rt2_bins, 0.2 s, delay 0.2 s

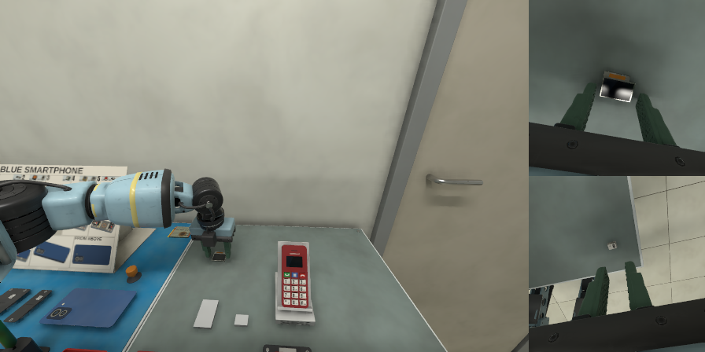R 383 -231 90, 0 0 -100, 33 -94 0, 22. L 556 315 26, 10 3 -99, 31 -95 0, 50. Base. Head 22 22. Camera 232 35 438, 86 35 -38, 37 -93 0

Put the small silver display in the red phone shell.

0 128 128 128 128 128 128 205 128 128 126 128 128 128 138 128 128 128 128 128
